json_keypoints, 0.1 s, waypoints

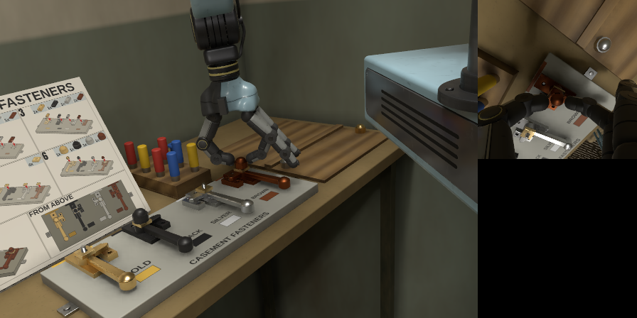R 513 386 59, -2 -7 -100, -24 -97 7, 24, tips 0 -25 158, 30 109 170, 0 22 160, -30 110 168. Base. Camera -372 403 401, 94 -1 -35, -6 -99 -11
{"arm": {"points": [514.8, 393.6, 178.7, 518.0, 406.6, 57.5, 507.7, 364.4, 60.5], "thumb": [0.0, -25.1, 158.0], "index": [30.3, 108.6, 169.9], "middle": [0.0, 21.7, 160.4], "ring": [-30.3, 109.9, 168.4]}, "base": [0.0, 0.0, 0.000]}

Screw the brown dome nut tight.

{"arm": {"points": [509.8, 393.1, 179.4, 504.4, 405.9, 58.1, 522.8, 364.3, 61.4], "thumb": [0.0, -25.7, 158.0], "index": [30.3, 115.1, 164.8], "middle": [0.0, 22.1, 160.3], "ring": [-30.3, 119.7, 161.2]}, "base": [0.2, 0.0, 0.000]}
